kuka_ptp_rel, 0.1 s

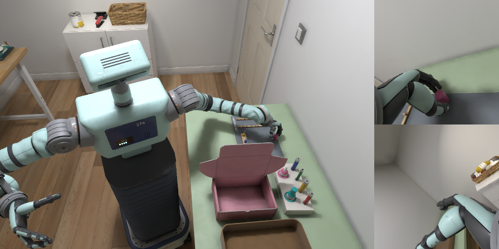R joints -1 79 32 136 85 -26 120, 413 -243 1268, 29 95 10, 96 -29 -2, 81, tips 13 -10 103, 18 89 104, 3 90 105. L joints -29 33 49 107 46 -89 102, 147 702 839, 28 7 -96, 24 -97 0, 32, tips 13 -16 105, 20 -60 105, 5 -61 105. Torso joints 248. Base. Camera 751 -40 1804, -65 26 -72, 39 92 -2

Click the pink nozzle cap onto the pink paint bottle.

L: PTP_REL {A1 0.01, A2 -0.12, A3 -0.10, A4 0.01, A5 -0.17, A6 0.12, A7 -0.01}
L: GRIP(23.2)
L: SET_thumb({thumb_x 0.0, thumb_y -1.1, thumb_z 0.0})
L: SET_index({index_x 0.0, index_y 1.4, index_z 0.0})
L: SET_middle({middle_x 0.0, middle_y 1.3, middle_z 0.0})
